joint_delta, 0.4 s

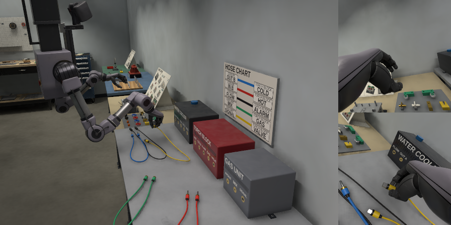R joints 10 13 116 26 -89 0, 499 -271 96, -4 14 -99, 97 23 -1, 9, tips 15 34 125, 21 59 125, 5 58 125, -12 43 55, -28 40 51. L joints -5 22 140 18 -55 30, 491 260 259, 58 -35 -73, -81 -12 -58, 41, tips 15 -19 124, 23 -75 125, 5 -74 125, -13 -75 122, -34 -75 109. Torso joints 504. Base. Camera -158 -1752 726, 43 84 -32, 88 -47 -3

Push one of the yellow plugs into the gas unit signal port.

R478532513484524571491t502517495i499490496m500493497r500500500l500500500 L500499500500500499501t501500500i500501500m500500500r500500500l500500500 B500500500
